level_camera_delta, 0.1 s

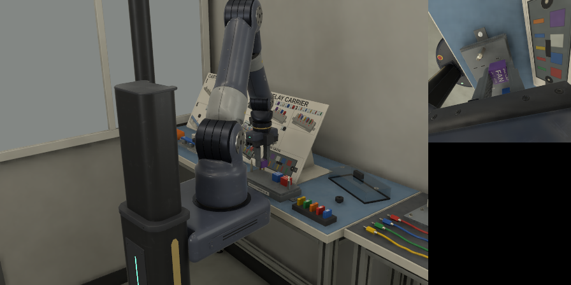R 153 564 1428, 1 100 -2, 82 0 57, 27. Base. Camera 636, -1 32 95, 100 3 0

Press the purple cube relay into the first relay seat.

R500500500500500500474 B500500500
